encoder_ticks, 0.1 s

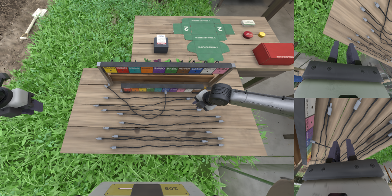R joints 93 63 -121 124 71 -60 116, 406 -294 159, 9 8 -99, -78 -62 -12, 20. L joints 106 94 -99 128 93 -96 55, 330 450 333, 0 0 -100, 34 -94 0, 25. Torso joints 417. Base. Head 0 69. Camera 216 0 740, 36 0 -93, 0 -100 0
3107,2770,674,3459,2860,1364,3371,20,3255,3116,917,3510,3111,958,2672,25,417,0,0,2048,2048,2831

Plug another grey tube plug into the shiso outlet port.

3106,2775,688,3375,2894,1382,3392,20,3256,3116,918,3510,3112,956,2672,25,416,0,0,2048,2048,2830
